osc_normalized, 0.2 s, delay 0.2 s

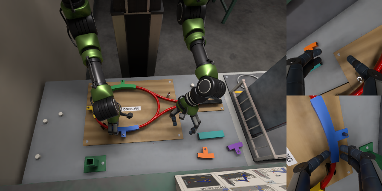R 395 -134 52, 30 -4 -95, 94 -17 30, 24, tips 0 -20 145, 12 21 146, -12 21 147. L 430 175 117, 49 -1 -87, -54 -79 -29, 61, tips 0 40 146, 12 -38 147, -12 -38 147. Base. Camera 629 -35 825, -46 5 -89, 7 100 2

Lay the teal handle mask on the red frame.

[0.001, 0.002, 0.138, 0.000, 0.000, 0.000, 0.46, 0.000, -0.006, 0.000, 0.000, 0.000, 0.000, 0.000, 0.000, 0.000, 0.032, 0.285, -0.089, 0.213, 0.165, -0.297, 0.02, 0.000, 0.000, 0.000, 0.000, 0.000, 0.000, 0.000, 0.000, 0.000, 0.000, 0.000, 0.000]
